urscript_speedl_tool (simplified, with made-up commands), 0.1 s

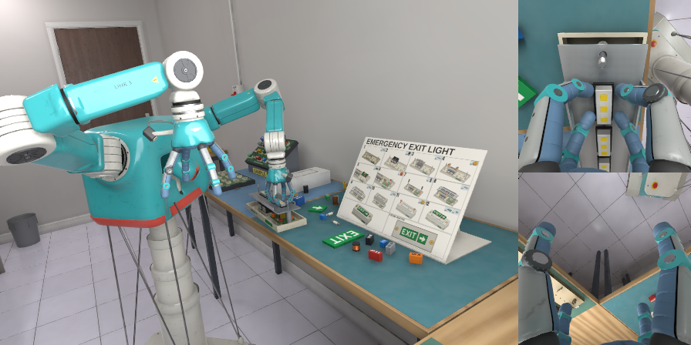R -138 175 658, 1 100 1, 83 -1 56, 126, tips 0 -73 123, 72 0 123, 0 72 123, -72 0 123. L 31 405 1157, -1 100 0, -38 0 -93, 36, tips 0 25 123, 25 0 122, 0 -25 123, -25 0 123. Base. Camera 486, -3 25 97, 99 11 0

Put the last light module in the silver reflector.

right: speedl(in_tool([0.000, 0.000, 0.000, 0.00, 0.00, 0.00]), a=5)
right: rq_move(0)
right: set_thumb([0.000, 0.000, 0.000])
right: set_index([0.000, 0.000, 0.000])
right: set_middle([0.000, 0.000, 0.000])
right: set_ring([0.000, 0.000, 0.000])
left: speedl(in_tool([-0.015, -0.012, -0.039, 0.00, 0.00, 0.00]), a=5)
left: rq_move(175)
left: set_thumb([0.000, 0.000, 0.000])
left: set_index([-0.021, 0.000, 0.001])
left: set_middle([0.000, 0.010, 0.000])
left: set_ring([0.000, 0.000, 0.000])
set_base([0.000, 0.000, 0.00])
